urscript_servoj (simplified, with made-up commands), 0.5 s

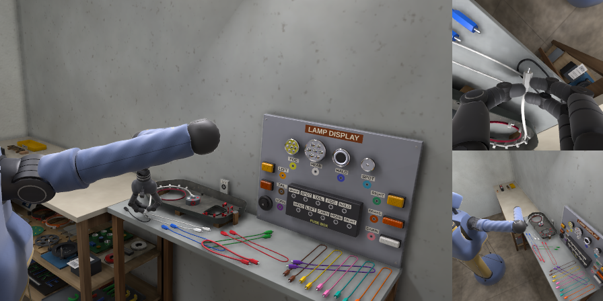R joints 28 109 -36 135 -64 -3 47, 469 -592 40, 24 -4 -97, 19 98 1, 1, tips 0 -15 160, 15 12 160, -15 5 161. Torso joints 595. Base. Camera -1272 -596 832, 94 -19 -28, -19 -98 4
servoj([0.4854, 1.8972, -0.6224, 2.3556, -1.1136, -0.0602, 0.8246])
rq_move(253)
set_thumb([0.000, -0.015, 0.160])
set_index([0.015, 0.012, 0.160])
set_middle([-0.015, 0.005, 0.161])
set_torso([0.595])
set_base([0.000, 0.000, 0.0000])

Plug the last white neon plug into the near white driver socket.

rq_move(242)
set_thumb([0.000, -0.016, 0.158])
set_index([0.015, 0.015, 0.160])
set_middle([-0.015, 0.015, 0.160])
set_base([0.000, 0.000, 0.0002])
